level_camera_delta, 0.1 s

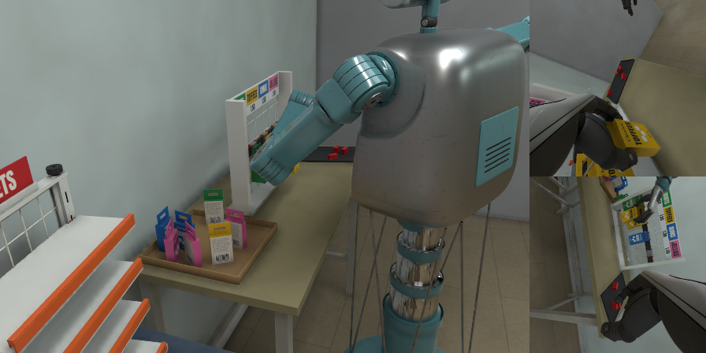R 520 551 1615, -6 85 52, -100 -4 -5, 24, tips 15 20 124, 15 74 126, 6 43 74. L 83 528 1412, -32 94 12, -36 -1 -93, 54, tips 16 -11 124, 24 -80 125, 7 -81 125. Base. Camera 703, -1 40 91, 100 4 0

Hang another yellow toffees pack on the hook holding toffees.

R500500500t501500500i500500500m500500500 L498500501500499500485t500496501i500503500m500502500 B500500500
